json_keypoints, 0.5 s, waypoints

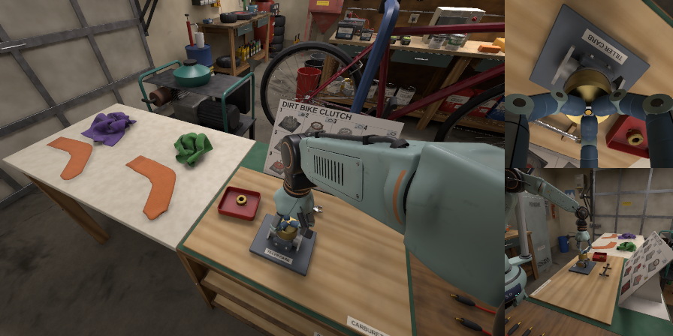R 334 372 123, 0 1 -100, -28 96 1, 8, tips 0 -12 132, 10 6 131, -11 6 132. Base. Camera 41 261 615, 57 45 -69, 62 -78 0
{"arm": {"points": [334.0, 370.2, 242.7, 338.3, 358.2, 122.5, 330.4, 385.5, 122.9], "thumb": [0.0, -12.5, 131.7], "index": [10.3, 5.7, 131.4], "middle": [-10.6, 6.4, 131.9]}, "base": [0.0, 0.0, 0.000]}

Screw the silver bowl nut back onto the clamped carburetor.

{"arm": {"points": [333.4, 369.7, 242.7, 327.6, 364.4, 122.5, 341.1, 379.1, 122.9], "thumb": [0.0, -8.6, 129.4], "index": [4.7, 2.7, 127.8], "middle": [-5.2, 2.4, 128.3]}}
